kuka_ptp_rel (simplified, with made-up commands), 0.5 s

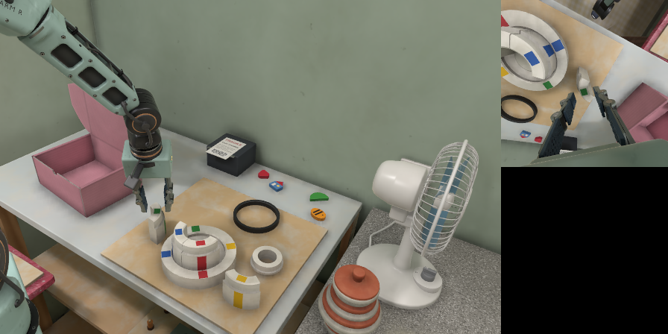R joints -57 19 -38 128 42 32 108, 406 199 111, 14 22 -97, -85 53 0, 43. Torso joints 400. Camera 98 -525 711, 53 65 -54, 79 -61 5

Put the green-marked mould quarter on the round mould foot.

PTP_REL {A1 1.64, A2 3.34, A3 1.88, A4 0.47, A5 6.45, A6 -1.99, A7 -5.83}
